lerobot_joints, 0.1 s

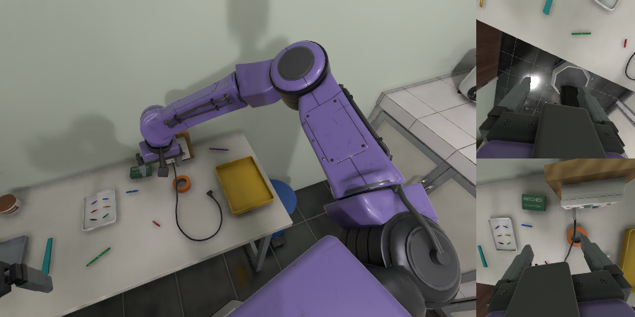R joints 110 21 50 86 -60 -54 78, 594 -80 129, 24 14 -96, -10 -98 -17, 94. L joints 151 65 31 132 -47 -90 79, 379 261 223, 0 0 -100, 0 -100 0, 94. Torso joints 786. Base. Head -34 52. Camera 113 -42 695, 51 -35 -78, -57 -82 0
{"right_j1.pos": 110.1, "right_j2.pos": 21.0, "right_j3.pos": 50.3, "right_j4.pos": 86.0, "right_j5.pos": -60.2, "right_j6.pos": -53.9, "right_j7.pos": 78.5, "right_grip.pos": 100, "left_j1.pos": 151.3, "left_j2.pos": 64.9, "left_j3.pos": 30.7, "left_j4.pos": 132.1, "left_j5.pos": -47.3, "left_j6.pos": -89.6, "left_j7.pos": 79.0, "left_grip.pos": 100, "t1.pos": 785.8, "forward.pos": 0.0, "left.pos": 0.0, "turn_left.pos": 0.0, "pan.pos": -34.4, "tilt.pos": 51.6}

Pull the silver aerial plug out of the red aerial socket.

{"right_j1.pos": 109.8, "right_j2.pos": 19.1, "right_j3.pos": 48.8, "right_j4.pos": 84.1, "right_j5.pos": -67.4, "right_j6.pos": -60.0, "right_j7.pos": 90.0, "right_grip.pos": 100, "left_j1.pos": 151.4, "left_j2.pos": 64.9, "left_j3.pos": 30.7, "left_j4.pos": 132.1, "left_j5.pos": -47.2, "left_j6.pos": -89.7, "left_j7.pos": 79.0, "left_grip.pos": 100, "t1.pos": 785.3, "forward.pos": 0.0, "left.pos": 0.0, "turn_left.pos": 0.0, "pan.pos": -34.2, "tilt.pos": 51.5}
